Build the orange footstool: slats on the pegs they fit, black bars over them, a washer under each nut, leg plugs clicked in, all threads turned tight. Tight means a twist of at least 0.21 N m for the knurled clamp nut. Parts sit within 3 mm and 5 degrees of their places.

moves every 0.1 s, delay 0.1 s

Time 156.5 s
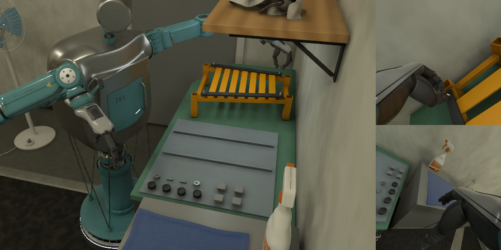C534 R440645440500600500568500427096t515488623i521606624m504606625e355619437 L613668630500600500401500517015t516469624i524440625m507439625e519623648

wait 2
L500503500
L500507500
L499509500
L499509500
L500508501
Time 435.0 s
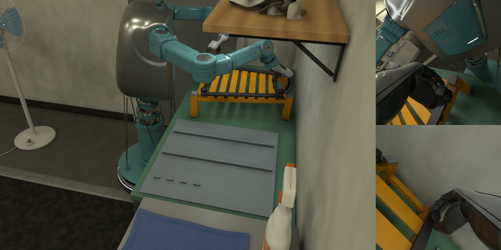C534 R601673576500600500600500491022t503529623i526565625m507568626e514629541 L532673659501600501567499574025t517475624i526435626m505434625e530635741

R500499500500468499500t507491501i499508500m500508499 L499500500499453500500i500497500
R500499500500485499500t509493501i499509500m500505500 L499500501499453500500i500498500m500499500
R500500500500496500500t508496501i499504500m500501500 L499500501499453501500i500498500e494490513
Rt506499501i499500500 L499500500499453501500t499500500i499499500m501500500e499509501
L500500499500452500500e504518489
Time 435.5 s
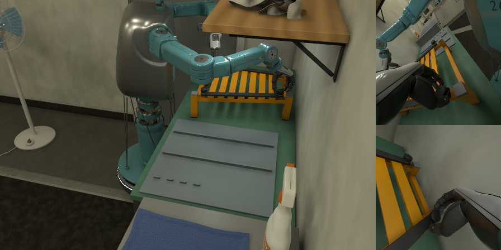C534 R601672576500600500595500530039t511521624i524575625m507574625e512630540 L532673659500600501485499599030t517476624i526431626m505431625e526629755

L501500499500448500500i499500500
R500499500t501500500 L501499500500445500500t499498500i499503500m500499501
L501499500500443500500t499495500i499506500e515495453
L501499499500448499500e513476450
L501500500501485499500t499496500i500506500e504469486
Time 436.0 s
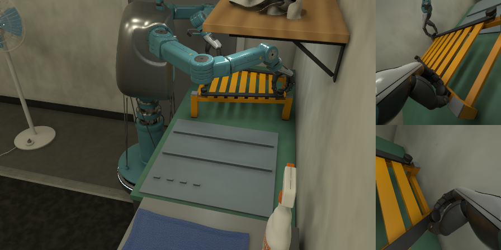C534 R601673576500600500595500530038t515520624i524573625m507573625e512630540 L532673659499600499407499535027t515474624i524434626m506430626e532630736

L500500501501528499500t500496499i500502499m500503499
L500501502500551500500t502484495i499507497m500508497
L501501502500556500500t502474491i498512495m500513495
L501499501500553500500t501473490i497515495m500512495
L501498500500550500500i498516495
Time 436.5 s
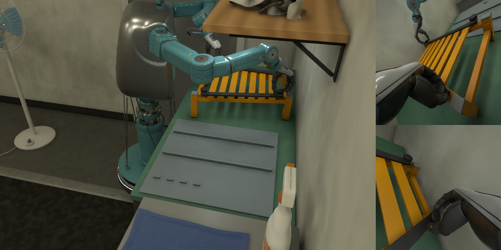C534 R601673576500600500595500530038t515520624i524573625m507573625e512630540 L532673659500600501442499581020t521470623i524435625m506435624e526627753

L500498499499538500500t493476491m500509497
L500498499498519500500t489477491i498517494
L501498500499506500500t487478491i498514495m500510496
hold
Lt486478491i498512496
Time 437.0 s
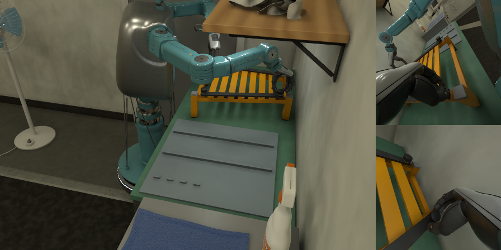C534 R601672576500600500595500530038t515520624i524573625m507573625e512630540 L532673659500600500482500598015t526467623i524438625m505436624e525629755

hold
Lt485478491
R500502500 Lt484478490
hold
R501502500 Lt483478490i498511496m501510496
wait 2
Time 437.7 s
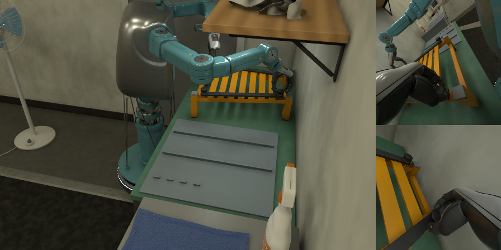C534 R601673576500600500595500530038t515520624i524573625m507573625e512630540 L532673659500600500482500598015t525467623i524439625m505436624e525629755

L503498500500499500500t490483494i498508498m500508497
Lt495495498i499503499m500503499
L503498500500498500500t500501500i500499500m500499500
R500500500 L503499500500495500500t500501500i500499500
L502499501501480499500t499501500i500498500m500498500
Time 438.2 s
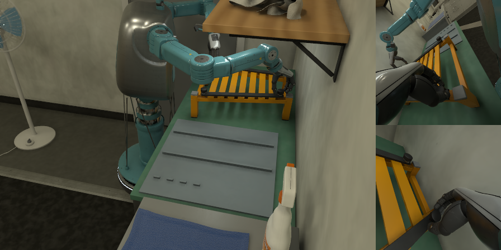C534 R601673576500600500595500530038t515520624i524573625m507573625e512630540 L532673659499600500478500598018t526469623i524438625m505434625e525628755

L502499501500466499500t490498500i499501500m501501500
L502499500499473500500t491487497i498508498m501507498
L501499500500488500500t495476492i497513496m500513496
Lt500471489i498514495m500514494
L503499501500500500500m499515494
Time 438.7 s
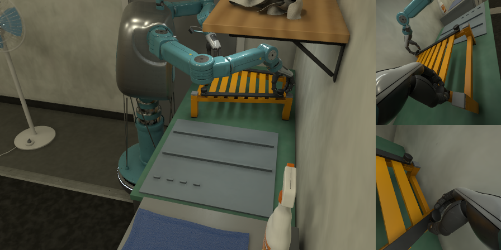C534 R601673576500600500595500530038t515520624i524573625m507573625e512630540 L532673659500600500446500584019t520469624i524438625m506433625e527627753

L503499501500501500500t501472489
L503499501500503500500
L502499501500512500500
L502499501500522500500
L502499501500525500500
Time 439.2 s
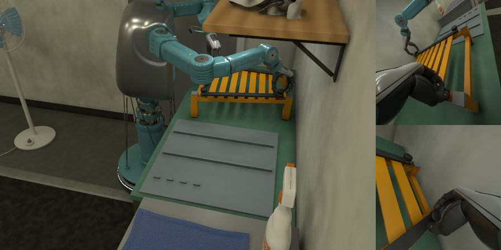C534 R601673576500600500595500530038t515520624i524573625m507573625e512630540 L532673659500600500453500588017t523468624i525439625m505434625e526627754

L502498501500523500500
L502498500500514500500
Lt495476490i497514495
hold
hold
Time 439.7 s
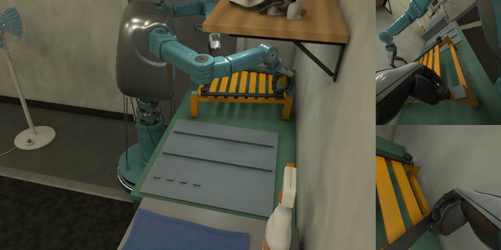C534 R601673576500600500595500530038t515520624i524573625m507573625e512630540 L532673659500600500481500598013t528466623i524438625m505436624e526628755

R500492501 Lt496488496i499507498m500506498
R500482500 Lt500499500i501500500m500500501
R499472500 L501498501500499500500t500501500i500499500m500499500
R498467498t500497500i500503500m500503500 L500499500500495500500t499501500i500499500m500498500
R494467492t500491500i500509500m500509500 L500500500500480500500t499501499i499499499m500498499e501502498
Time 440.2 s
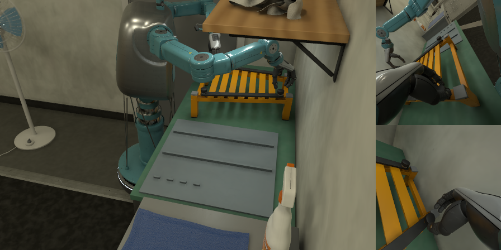C534 R601664576500600500595500530038t515520624i524573625m507573625e512628541 L532673659500600500479500598018t529468624i525436625m505435625e526628755

R489472485t500486500i500514500m500514500 L500500500500463500500t499502500i500498500m500498500
R484476477t500487500i500513500m500513500 L500500500500453500500t494510501i500491500m501491500
R479479470 L500499500500447500500t490511501i499490500m501490500
R476482468 L500500499500444500500t490509501m501494500
R477484469 L500500499500444500500t493504500i499498500m501500500e513488444
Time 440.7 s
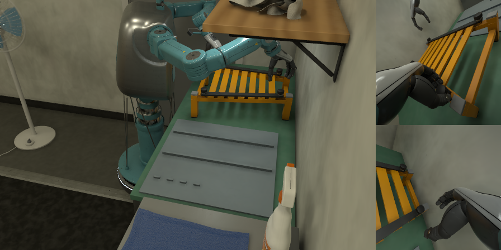C534 R593650565500600500595500530068t515505624i524589625m507589625e506624537 L532673659499600500417499556037t521478624i524427625m505425625e529628748

R480487473 L500496500500458499500t496501500e508477457
R484489478 L499491500501481499500e502476479
R488492485 L499484501501495500500e498472494
R493494490 L500475501t499501500m500499500e495467500
R497497494 L502468504t499507500i500494500m500494500e493468506
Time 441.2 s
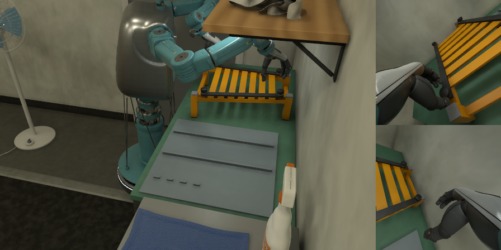C534 R584645553500600500595500530069t515505624i524589625m507589625e497623532 L532668659500600500401500511039t516480624i523426625m506427625e532617731

L503464509t499512500i500488500m500488500e490466516
L506467519t500515500i500485500m500486500e487470525
Re501499500 L509472529e486482536
L511479534t500506500e486493541
L512482533
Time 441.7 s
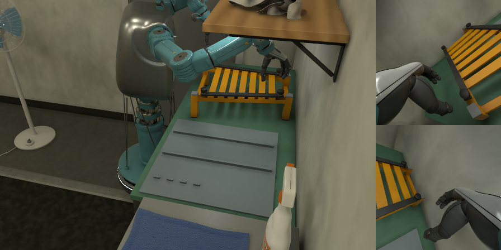C534 R584644552500600500595500530069t515505624i524589625m507589625e496623532 L536650671500600500401500511069t515495625i523411625m506412625e525602746

R499500500 L510484528
L507488523
L505492517
L504494511
L503496505
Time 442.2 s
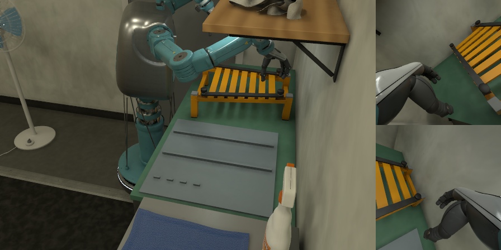C534 R583644552500600500595500530069t515505624i524589625m507589625e496623532 L540644682500600500401500511070t515496625i523410625m506411625e519602758

L501499502
hold
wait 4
L500501499
hold
hold
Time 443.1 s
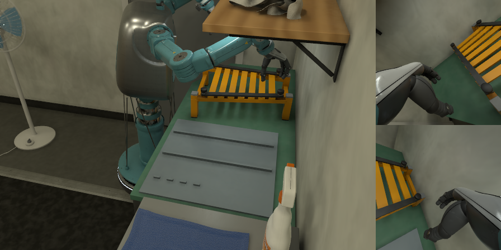C534 R583644552500600500595500530069t515505624i524589625m507589625e496623532 L540644682500600500401500511070t515496625i523410625m506411625e519602759

hold
hold
hold
hold
hold
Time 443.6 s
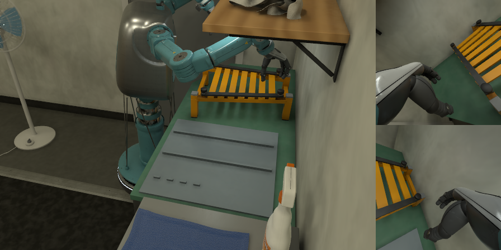C534 R583644552500600500595500530069t515505624i524589625m507589625e496623532 L540644682500600500401500511070t515496625i523410625m506411625e519602759

hold
hold
hold
hold
hold
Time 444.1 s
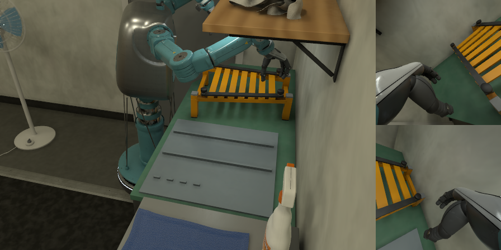C534 R583644552500600500595500530069t515505624i524589625m507589625e496623532 L540644682500600500401500511070t515496625i523410625m506411625e519602759

done
